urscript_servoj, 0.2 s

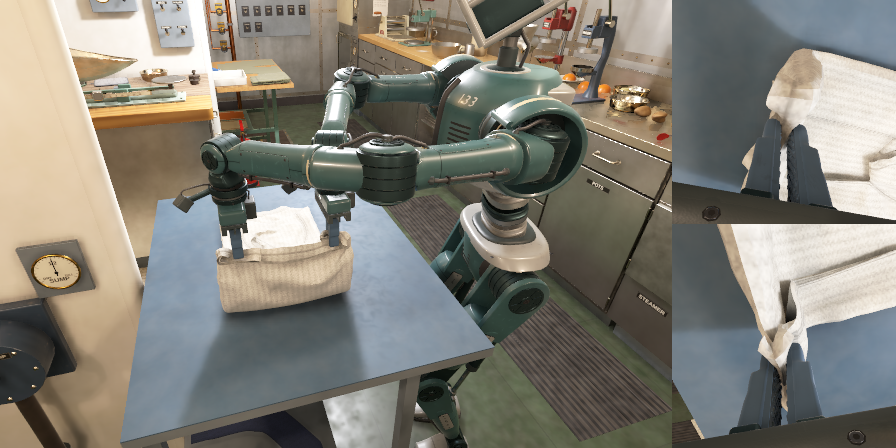R joints 96 -14 -99 70 -80 82 -111, 403 156 1001, -1 0 -100, 23 -97 0, 6. L joints 96 27 -102 61 -80 84 -134, 598 203 1012, 1 -1 -100, 23 -97 2, 7. Torso joints 445. Base. Camera 435 893 1490, -4 -85 -52, -100 5 0
servoj([1.6714, -0.2375, -1.7298, 1.2144, -1.4017, 1.4377, -1.9442]) # right
rq_move(241) # right
servoj([1.6720, 0.4675, -1.7760, 1.0579, -1.4048, 1.4643, -2.3398]) # left
rq_move(238) # left
set_torso([0.445])
set_base([0.000, 0.000, 0.0000])

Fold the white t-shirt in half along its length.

servoj([1.6717, -0.2360, -1.7294, 1.2166, -1.4019, 1.4370, -1.9435]) # right
rq_move(240) # right
servoj([1.6726, 0.4675, -1.7760, 1.0589, -1.4049, 1.4647, -2.3395]) # left
rq_move(239) # left
set_base([0.006, -0.031, 0.0003])
